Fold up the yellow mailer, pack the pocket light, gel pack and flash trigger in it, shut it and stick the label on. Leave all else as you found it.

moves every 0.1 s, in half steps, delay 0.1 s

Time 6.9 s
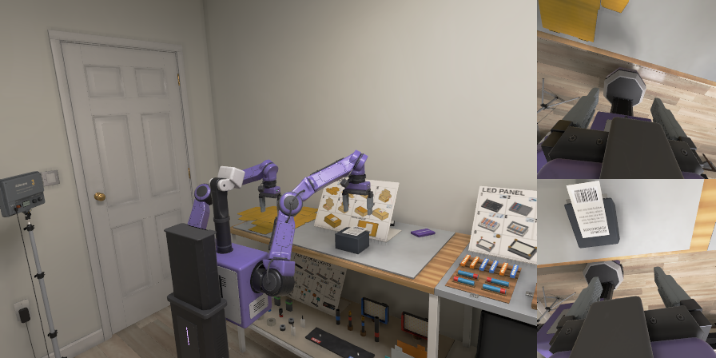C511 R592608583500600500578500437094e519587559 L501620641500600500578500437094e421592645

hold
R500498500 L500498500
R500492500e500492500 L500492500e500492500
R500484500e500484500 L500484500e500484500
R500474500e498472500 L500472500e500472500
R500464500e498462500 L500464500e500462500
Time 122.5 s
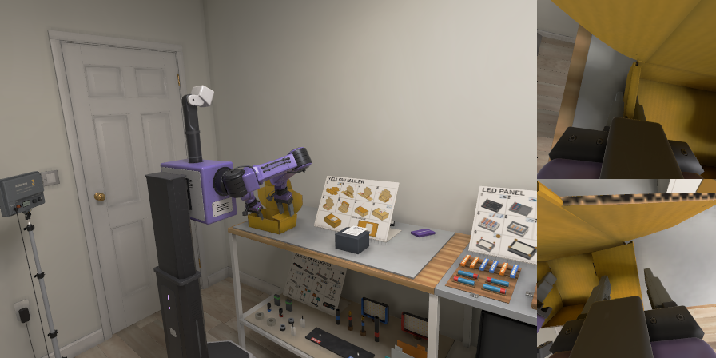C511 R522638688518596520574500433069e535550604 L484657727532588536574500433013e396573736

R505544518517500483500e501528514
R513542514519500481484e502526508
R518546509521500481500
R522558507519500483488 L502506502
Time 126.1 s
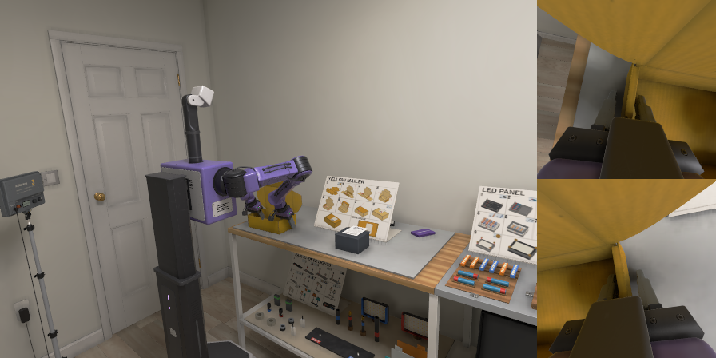C511 R527656690532588535574500433036e536560606 L484656728533587536574500433036e396573736

R481374485502500498512e500434458 L477378483500500500508
R462392494490500506500e490440488 L443394484490502510500
R440416508479500519512 L407416488481506523511
R423434519469500527500 L376434493471508531500e390462504
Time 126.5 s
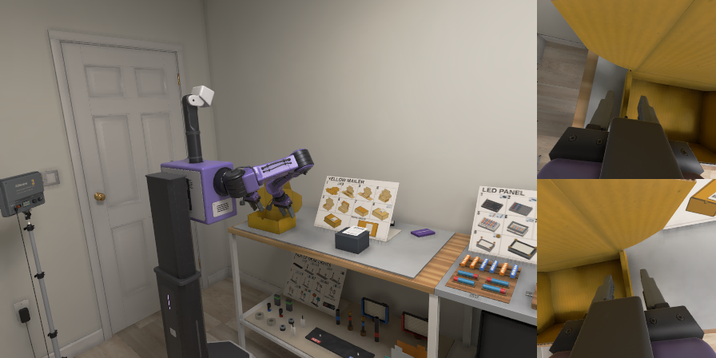C511 R524638688533587537574501433048e536550600 L481638725533587536574500433044e390564738

R409438524465498531512 L360440494467508533508e384470497
R405438522463500533500 L353440490465508535500e382478491
R405438520463502533512 L353440488465510535508e385480483
R407438518463504533500 L355438486463510535500e391486476
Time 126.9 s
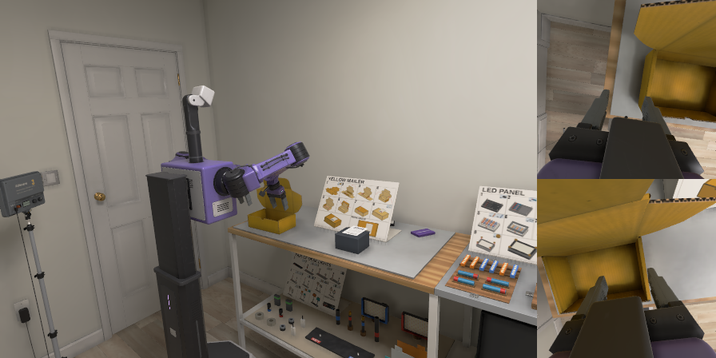C511 R510627691517597519574500433084e530543609 L458626724517597519571501429068e368557737

R411440518465504531500 L365442487465510533500e401492474
R433456515475502523500 L402458490473508525500e431498481
R460474508485500515500 L442478494
L476492495492502508500
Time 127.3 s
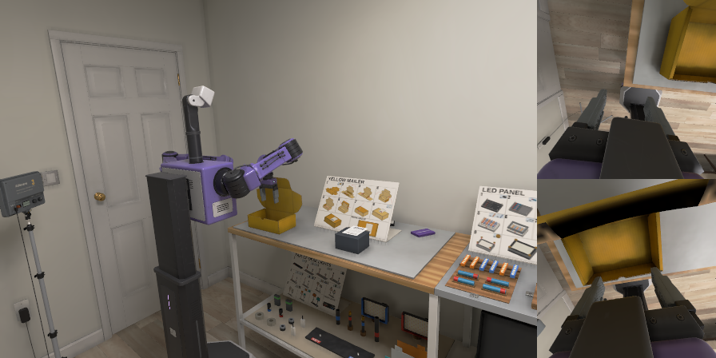C511 R498618694503600503573500431084e526541617 L440618723504600503567500426068e356557734

R498498498
hold
hold
B500500498
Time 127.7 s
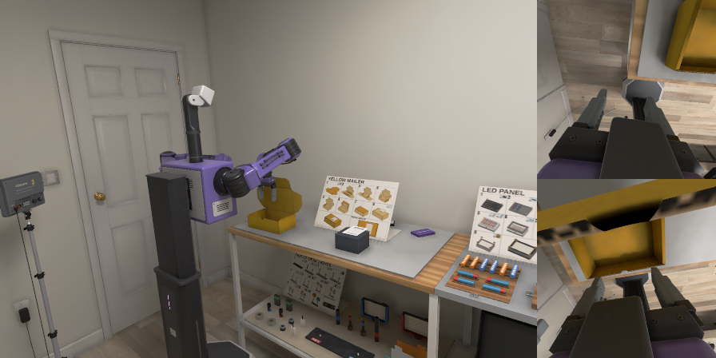C511 R497617694500600500573500431084e525540618 L437617722500600500566500425068e354557734

B500500494
B499500488
B499500481
B499500474
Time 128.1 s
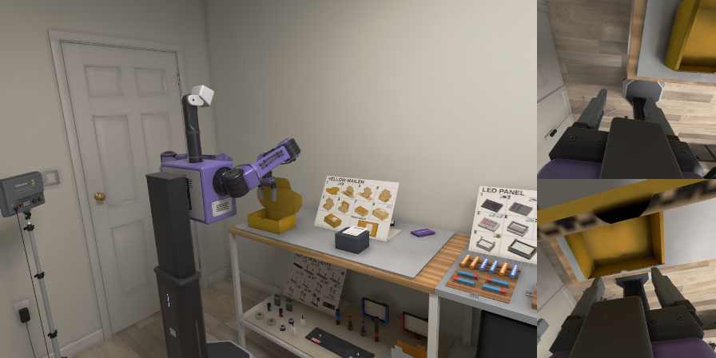C511 R497617693500600500572500430084e525540616 L439617722500600500565500424068e356557734

R502500498 L502500498 B499500468
L502500500 B498500462
B498500456
B498500450
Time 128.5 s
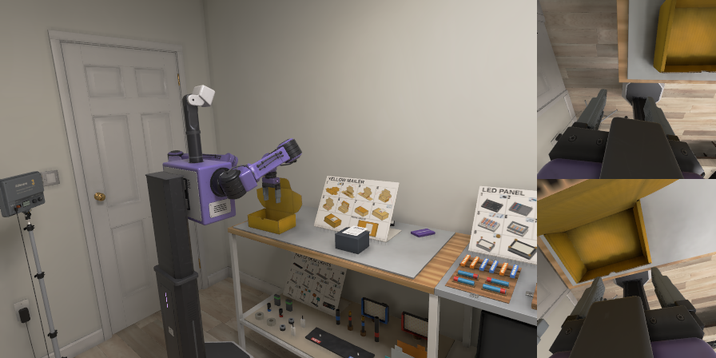C511 R504617685500600500566500425084e524540606 L448617719500600500559500419068e366556738

R502500498 L502500498 B498500444
B497500439
B497500435
R500500498 B497500431
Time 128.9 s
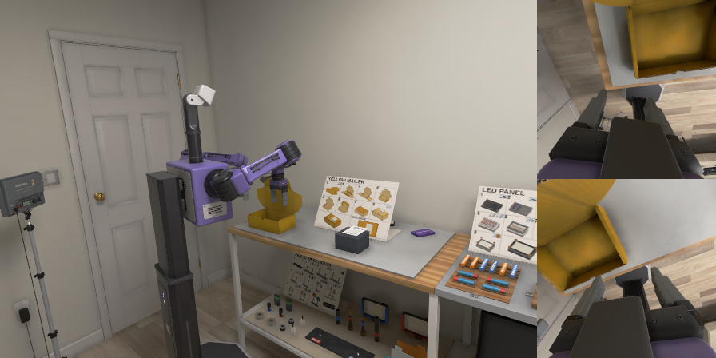C511 R513617669500600500553500415084e522540588 L463617711500600500545500411068e386556743

B497500426
R500500498 B496500422
B496500419
L500498498 B496500416
